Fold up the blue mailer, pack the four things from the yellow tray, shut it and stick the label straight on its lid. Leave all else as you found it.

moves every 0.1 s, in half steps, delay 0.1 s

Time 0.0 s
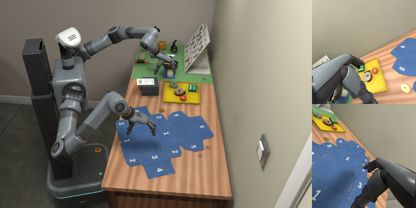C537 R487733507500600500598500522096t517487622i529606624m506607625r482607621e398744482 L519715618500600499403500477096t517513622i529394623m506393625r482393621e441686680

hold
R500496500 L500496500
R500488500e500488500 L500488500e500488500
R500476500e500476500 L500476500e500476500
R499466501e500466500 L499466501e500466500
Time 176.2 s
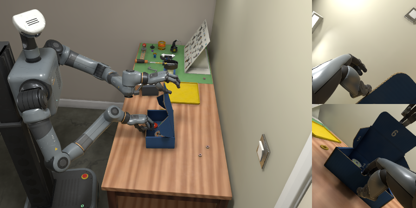C537 R495758537543590502590457509031t517523623i526571625m506570625r487539566e396744465 L525693542575566506434575502039t517481623i526425625m506425625r487460567e428712609

Rr500499504 L462522502500500500500e483520517
L472528501500500503500
Rr500500504 L480534502501500507500
L490542501502500517500t500503501
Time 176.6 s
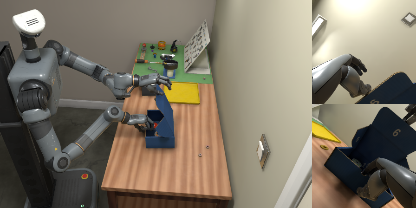C537 R495758537543590502590457509031t517523623i526571625m506570625r487539566e396744466 L515698542575566505434575503037t517478623i526425625m506425625r487460567e423718613

Rr500500504 L496548501501500528500
L503548500502500536500t500505501
L510546499503500537500
L516542500503500537500t500505500
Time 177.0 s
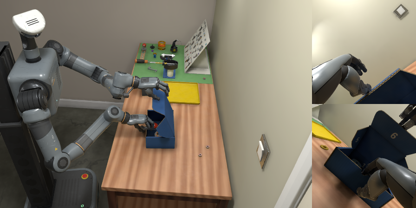C537 R495758537543590502590457509031t517523623i526571625m506570625r487541567e396744466 L513706542560580506420560503036t516478624i526425625m506425625r487460567e423719611

Rr500498503 L520544501502500538500t501508500e516482478
L521542500501500537500t501511500e518478478
L524540500501500537500t501511501e521472481
Rr500497502 L524536500501500534500t501511501e525464489
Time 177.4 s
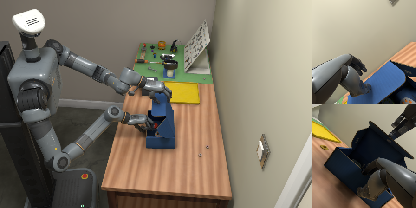C537 R495758537543590502590457509031t517523623i526571625m506570625r487541567e396744466 L515713542536593507407536504036t517478623i526425625m506425625r487460567e426715606

L521530503502500530500e523464490
L520526504501500523500t500506500e516474491
Rr500497501 L523520501501500513500e512480495
L523516501500500506500t500501500e510482499
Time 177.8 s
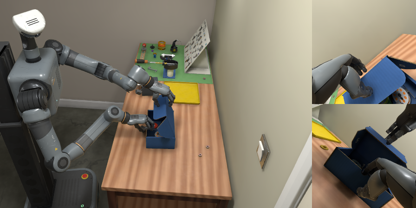C537 R495758537543590502590457509031t517523623i526571625m506570625r487540567e396744466 L517718542517598508401517504045t517487624i526425625m506425625r487460567e431708604

L524514503500500503500t500499500e508482501
R501536499 L521514503500500503500t500496501e506488500
Lt499495500
Lt499494500
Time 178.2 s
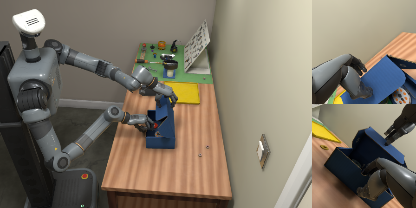C537 R495758537543590502590457510031t517523623i526571625m506570625r487539566e396744465 L520719542514599508401514504046t517487624i526425625m506425625r487460567e433704603

Lt499494500
Rr500499503
Lt500496500
hold
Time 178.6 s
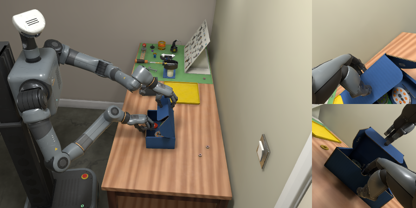C537 R495758537542590502590457510031t517523623i526571625m506570625r487539566e396744465 L520719542514599508401514504040t517482624i526425625m506425625r487460567e433704603

hold
R503516497 L510508502
R500484494
R498452491 L510506502500498503500
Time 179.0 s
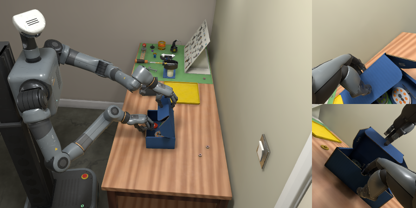C537 R494757536541591503591459509031t517523623i526571625m506570625r487539569e396744465 L520720542514599508401514504039t517480624i526425625m506425625r487460567e433704604

R496426490r500501499e515492492 L506502500
R496436466507496505500r500502498 L501498499501500501500
R500456428515492514500 Lt500501500
R505472400519488518500 L506500498499500501500
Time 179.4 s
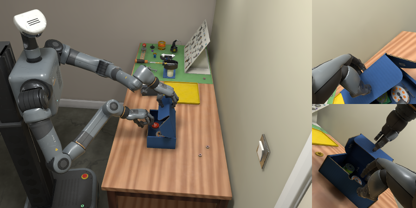C537 R494745531538592507592462509031t517523623i526571625m506570625r487540567e398742463 L521719543512599509401511504038t517480624i526425625m506425625r487460567e433703603

R505478391520486520500 L506502498499500501500
R505480391521486521500 L504500499500500503500t500501500
R505480391523486520500 L504500502t501501500
R517480410523486514500 Lt502501500
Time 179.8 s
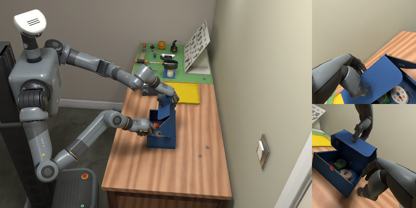C537 R494739507522594525595474514031t517523623i526571625m506570625r487540567e392735446 L521719542509599508400509504040t515481623i526425625m506425625r487460567e434702602

R539480439525486510500 L504502502500500500500
R562480467525488504500 L505500503500500503500
R576478486528488499500 Lt502500501e505486503
R565484504524492497500
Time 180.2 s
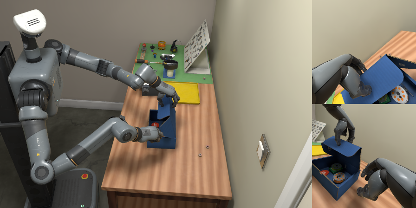C537 R503734496514588545595476519031t517523623i526571625m506570625r487540567e393728438 L521718543508599508400507504041t516482623i526425625m506425625r487460567e434701601

R537490524514496498500 L503500500500498500500t502499501e504488507
R513496539507498499500 Lt501498500e505488506
R500498548
R496500549
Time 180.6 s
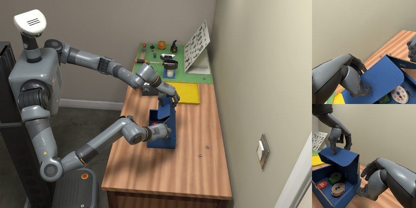C537 R511732503513583554594472520031t517523623i526571625m506570625r487540567e402728442 L522718543507599509400507503040t517482624i526425625m506425625r487460567e435698603

R494500551
R495500537 Lt501499500
hold
hold
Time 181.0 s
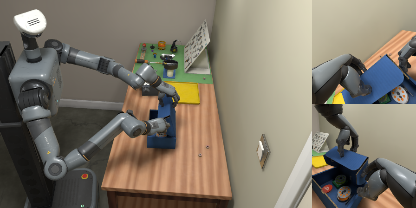C537 R510731511513583554594472520031t517523623i526570625m506570625r487540567e403730445 L522718543507599509400507503040t517482624i526425625m506425625r487460567e435698603

R501502501
Ri500501499
L500504500499502499500
R499506501 L493510501499506493500
R497510500 L484516500499508487500t501498499
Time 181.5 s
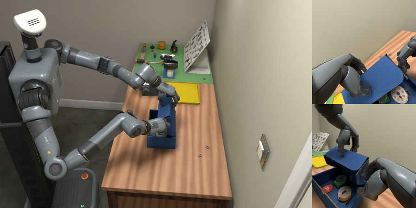C537 R510732511513583554594472520031t517523623i526570624m506570625r487540567e404730445 L521718542508599508400508504040t517481624i526425625m506425625r487460567e435698603

R492512499i500501501 L480518502499506487500
R490514501 L479520503499502490500
R492522499i500501501 L476524503498500483500t501501500
R493530501 L470528502497500473500
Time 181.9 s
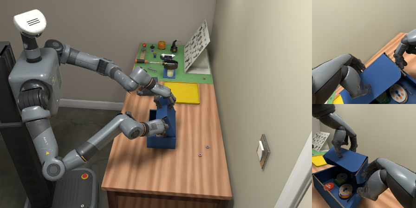C537 R508734511513583554594472520031t517523623i526570625m506570625r487540567e401731445 L517721543517598507402517508037t517479623i526425625m506425625r487460567e432704608

R493536501498500504500 L463532503496500466500t501502501
R494538500494498508500 L464532502496500466500t501502501
R499540499488498513500 L476524500497500476500t500503501
R503538497485498519500 L490514501499500487500
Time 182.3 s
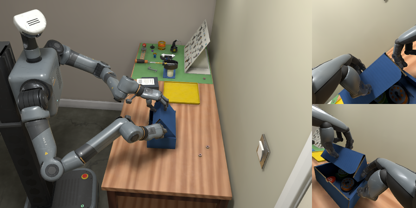C537 R506744511508586550595479522031t517523623i526571625m506570625r487540567e400732445 L509727543541591505409541507039t517481623i526425625m506425625r487460567e424715617

R504534499488498513500
R501532499495500507500 L500508500500500497500
R500524500 L497516500499500493500
R497522500 L492524499499500487500
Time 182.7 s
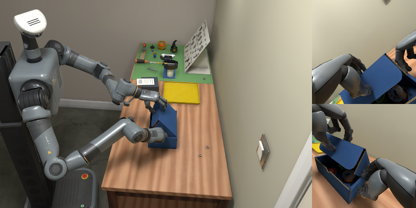C537 R506748510502589546596485523031t517523623i526571625m506570625r487540567e402731445 L509728543544590506410543507040t517481623i526425625m506425625r487460567e423716618

L493530501499500487500
L496530501499500487500t501501501e485512513
L500522500
Ri500498500
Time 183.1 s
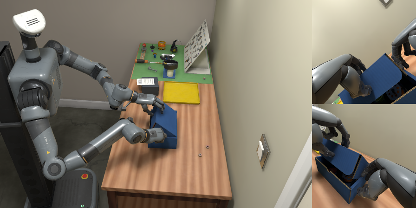C537 R506749510504588547596484523032t517523623i526572625m506570625r487540567e402731445 L507733543551586505414551507041t517482624i526425625m506425625r487460567e420719620

hold
Lt501499500
Ri500498500 L506504500499500499500t501497500m500501500
L507510502499500496500t501493499i500502500m500503499r500500499
Ri500497500 L505518503498502491500t501491499i500503500m500504499r500500498
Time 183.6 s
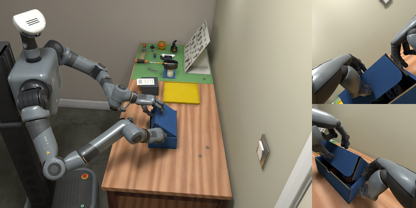C537 R506749510504588547596484523032t517523623i526572625m506570625r487540567e402731445 L506733543552585505415552507041t517482624i526425625m506425625r487460567e419720621

L504522504499502487500r500500497
L501524504500500484500t500501500i500500501m500499500r500500501
L497528503498500483500t500503500i500499500
Ri500496500 L497532503497500481500m500498501
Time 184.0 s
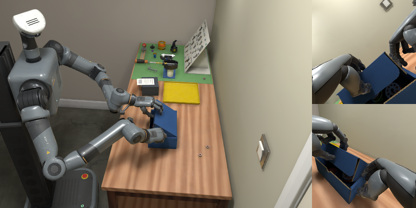C537 R506749510504588547596484523032t517523623i526572625m506570625r487540567e402731445 L506736543559581504419559507033t517477623i526427625m506428624r487460564e416722622

L497532503498500480500t500503500i500500499
L496528501500500482500
Ri500495500 L500518500499500487500m500501500
hold
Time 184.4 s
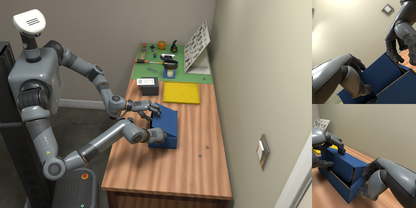C537 R506749510504588547596484523031t517523623i526572625m506570625r487540567e402731445 L504742544570571503429570506038t517481623i526427624m506426625r487460567e412726623

L506506500t500497500i500501500m500502499
Lt501493500i500502500m500503499r500500498
L506504500500500503500r500500497
L503500503499502517500t500497500i500501500m500501500r500500498
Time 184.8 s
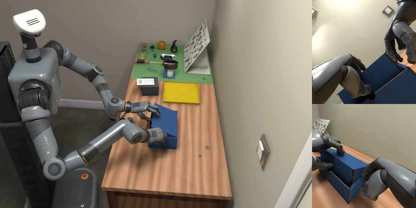C537 R506749510504588547596484523031t517523623i526571625m506570625r487540567e402731445 L504742544571570503430571506036t517479623i526427624m506428624r487460566e412726623

R500520500i500495499 L498498504497504532500t500502500i500498500m500497500r500500501e509486510
R500512500 L496498504496506538500t500505500i500497500m500496500r500500503
R500504497 L496498504496506538500i500498500m500497500
R499494487 L496500504498504537500i500499500m500498500r500500501
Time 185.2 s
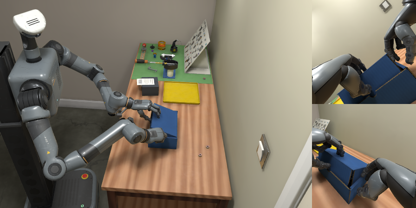C537 R506749510503588547596484523031t517523623i526571625m506570625r487540567e402731445 L502742544556583500417556507041t517481624i526423625m506424624r487460566e413724625

R499484477 L494502502498504534500
R499476474i500501500 L492508499500504530500
R497478473i500503500 L492514499501502526500i500501500m500501500e516484494
R498478470 L494516500503500524500m500502500
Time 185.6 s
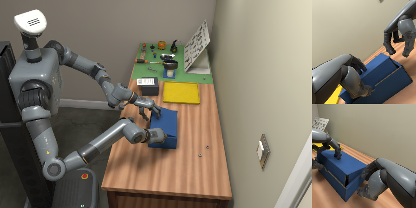C537 R506746506502589546596486523029t517523623i525567624m506570625r487540567e402729443 L500743545533594497406533509046t517483624i526422625m506421625r487460567e416721625

R499482474i500502500 L496518498503500521500
R500490484 L497518500502500514500m500503500
L499518501501498507500m500503500
L499518501500498503500m500503500
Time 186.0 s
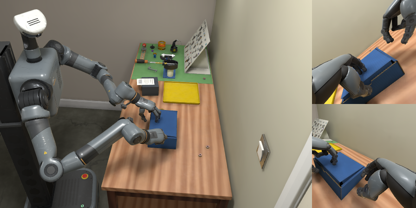C537 R506742501502589546596486523031t517523623i526570624m506570625r487540567e401727440 L499747545518598499402518510045t517484624i526423625m506422625r487460567e418719623

R500500500 L499520501m500503500
L499520501
L497516500
L497516500m500502500
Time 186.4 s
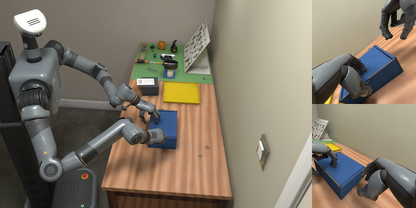C537 R506742501502589546596486523031t517523623i526570624m506570625r487540567e401727440 L499750545518598499402518509044t517484624i526423625m506423624r487460567e417720623

hold
Li500501500
hold
Li500501500
hold
R503502500
Lm500503501
R503502500 Li500502500
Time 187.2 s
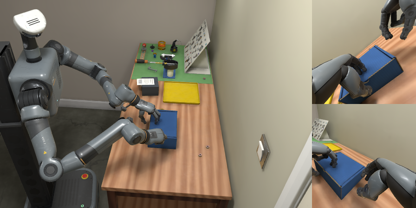C537 R506742501502589546596486523031t517523623i526570624m506570625r487540567e401727440 L498750545519598498402519509044t517484624i526423625m506423624r487460567e417720623

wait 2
R510498502493486498500t500496500i500504500m500504500 L499504501t500497500i500504500m500504500
R517496504485472495500t500491500i501509500m500509500 L499492501t500495500i500505500m500505500
R518494505483468493500t500486500i501514500m500514500 L501464499
R515492505485468495500 L500438500497502503500t500492499i500504499m500503499r500500499
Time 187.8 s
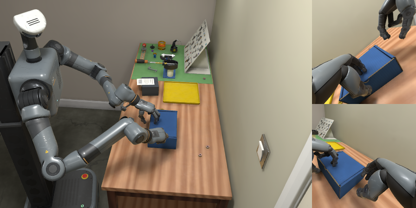C537 R508742501498592539592486537042t517518624i526576624m506576625r487540567e407723439 L498749545518598499402518509037t517480624i526427625m506427625r487460567e418720623

R512492505485468495500 L496448504489508499500t501482496i499509498m500508498r500500497e500486521
R512492505485468495500 L494474511480512496500t500499500i500501500m500501500r500501500
R514494507483468493500 L495494515472514495500t500505501i500497501m500499501r500500501
R517494507483468493500 L493504519469516495500
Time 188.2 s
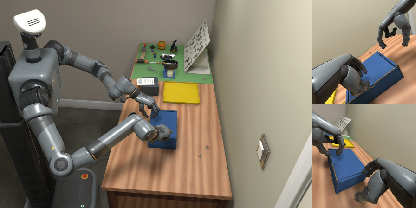C537 R510740502494596529581488557059t517509624i527585624m506585625r487540567e414719440 L497740545519598490403520513020t517469622i525433623m506432623r487460565e417718627

R515494505485468495500 L493506528468516491500
R514494504485468495500 L493504543470512487500
R514494507482468495500 L493502568473504479500
R512492508482468495500 L495498588476498473500
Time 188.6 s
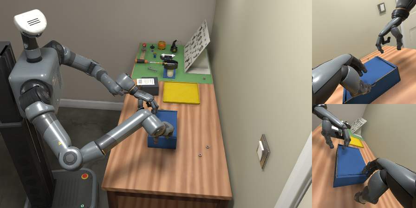C537 R514740503493599515564493577060t517509624i527585624m506585625r487540567e423713443 L496740551522591466406530518033t517478624i526428625m506429625r487460567e404723638

R512494508485468495500 L491498599479494473500
R512494505485468495500 L488500601483490472500
R514494504483468493500 L482502604492486473500
R512494505485472495500 L478504605500482476500
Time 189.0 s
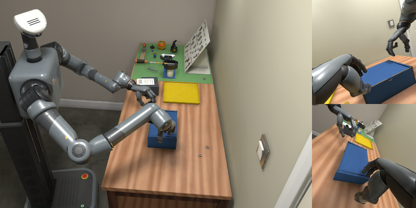C537 R517738504495600501543501590060t517509624i527585624m506585625r487540567e431708448 L495739571541578453414551508033t517478624i526428625m506429625r487460567e383728646

R507498505492482497500 L475504605501480477500
L474504606501480477500
R499500499 L470502604504480478500
L466500600508480479500
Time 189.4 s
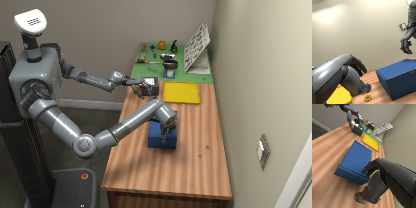C537 R519738504498600494530507595060t517509624i527585624m506585625r487540567e435705451 L489739596563568462426567497033t517478624i526428625m506429625r487460567e356735642

L460498594511478482500
L456498589512478484500
L451496586516478485500
L448494586518478487500
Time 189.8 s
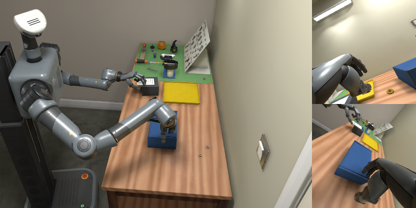C537 R518738504498600494530507595060t517509624i527585624m506585625r487540567e435705451 L480737617576561478436577493033t517478624i526428625m506429625r487460567e340738632

L448494583516480485500
L448494583516480485500
L449496585516478488500
L453496579516480488500
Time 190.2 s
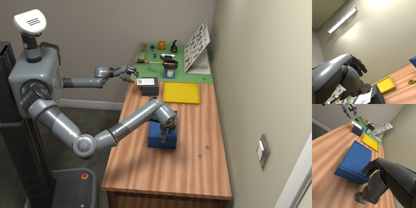C537 R518738504498600494530507595060t517509624i527585624m506585625r487540567e435705451 L469735636584554498446584495033t517478624i526428625m506429625r487460567e330739620

L470498548509488492500
hold
hold
L503500500500500500500
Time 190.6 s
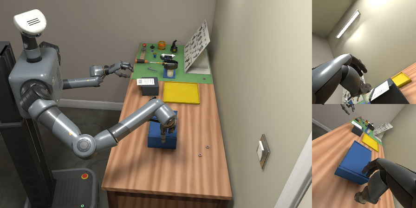C537 R518737504498600494530507595060t517509624i527585624m506585625r487540567e435705451 L464734645586550507450587496033t517478624i526428625m506429625r487460567e328739616

hold
hold
L499498499
L496494498
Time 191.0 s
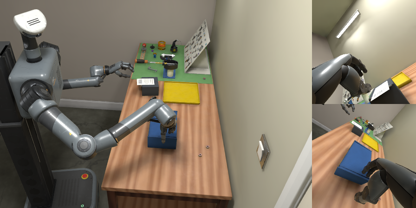C537 R518738504498600494530507595060t517509624i527585624m506585625r487540567e435705451 L464734645586550507450587496033t517478624i526428625m506429625r487460567e328740616

R499498501 L496494498
L497496500
hold
hold
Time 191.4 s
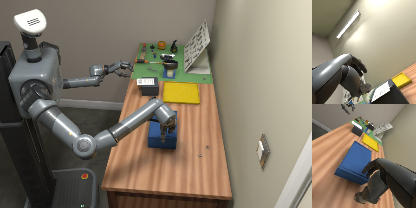C537 R518737504498600494530507595060t517509624i527585624m506585625r487540567e435705451 L463733645586550507450587496033t517478624i526428625m506429625r487460567e327739616

L507534499502500490500
L516568497501500480500e547540424
L520578493501502477500e557538423
L520572493501502480500e554526447
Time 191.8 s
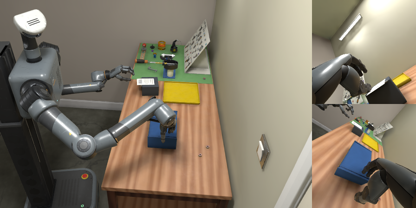C537 R518737504498600494530507595060t517509624i527585624m506585625r487540567e435706451 L466743645591542507459591497033t517478624i526428625m506429625r487460567e332743608

R500500500 L521546497499500487500e543514476
L523520501500500494500
L523506501
L525502502
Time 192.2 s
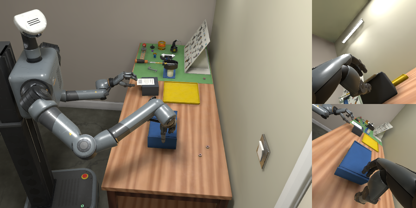C537 R518737504498600494530507595060t517509624i527585624m506585625r487540567e435705451 L470751645594534507466594498033t517478624i526428625m506429625r487460567e342747601

L525502502
L523500501
L514500501
L506500500
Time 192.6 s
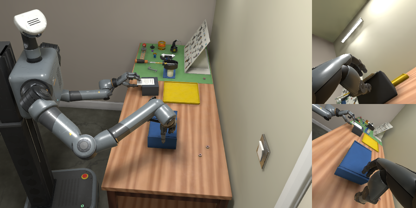C537 R518737504498600494530507595060t517509624i527585624m506585625r487540567e435706451 L476751645594534507466594498033t517478624i526428625m506429625r487460567e347748603

hold
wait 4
L499502501
hold
hold
